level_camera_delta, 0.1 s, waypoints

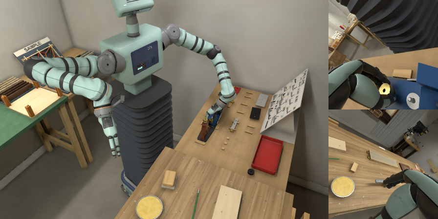R -208 660 616, 0 100 0, 29 0 -96, 81, tips 13 -10 103, 18 89 104, 3 90 105. L 245 1039 1152, 0 100 0, 92 0 40, 18, tips 15 -24 104, 19 -54 105, 5 -56 105. Base. Camera 1081, -3 63 77, 100 5 0

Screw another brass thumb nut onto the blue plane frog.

R500501499500500500500 L500500497500566500485t498485495i499507497m500507498 B500499500
